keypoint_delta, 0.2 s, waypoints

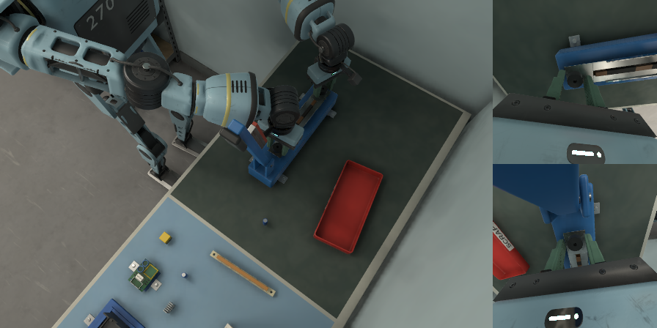R 52 967 448, -3 100 -4, -84 0 54, 37. L 194 969 637, 0 100 0, -86 0 -52, 37. Base. Camera 1055, -3 92 38, 100 4 0

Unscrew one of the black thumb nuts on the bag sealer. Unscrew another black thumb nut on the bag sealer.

R501499501457498472541503524 L500499500495501548505500451 B500501500
